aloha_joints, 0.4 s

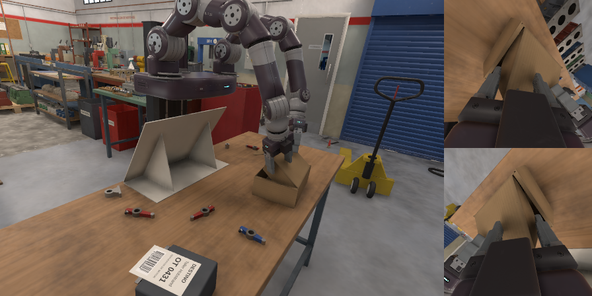R joints -6 47 41 68 51 29 -18, 490 -62 132, 5 38 -92, -38 -85 -37, 70. L joints 0 36 55 69 63 24 -24, 470 104 134, 14 -36 -92, 54 -75 38, 70. Torso joints 848. Base. Camera 740 -794 463, -52 77 -36, 81 58 7
[-0.009, 0.626, 0.958, 1.206, 1.105, 0.418, -0.422, 0.74, -0.097, 0.819, 0.710, 1.184, 0.892, 0.507, -0.313, 0.75, 0.848, 0.000, 0.000, 0.000]

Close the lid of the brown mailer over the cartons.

[-0.006, 0.644, 0.982, 1.178, 1.126, 0.412, -0.455, 0.74, -0.066, 0.675, 0.690, 1.295, 0.808, 0.559, -0.286, 0.68, 0.847, 0.000, 0.000, 0.000]
